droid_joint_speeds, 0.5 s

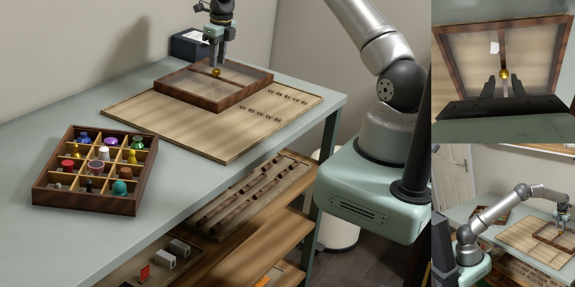R joints 26 56 13 64 -12 61 -13, 668 -220 93, 0 1 -100, 0 -100 -1, 35. Torso joints 525. Camera -344 1392 834, 46 -75 -47, -83 -56 8

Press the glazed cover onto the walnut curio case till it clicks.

[-0.01, 0.03, -0.01, -0.02, -0.01, -0.01, 0.01, 0.68, 0.000]
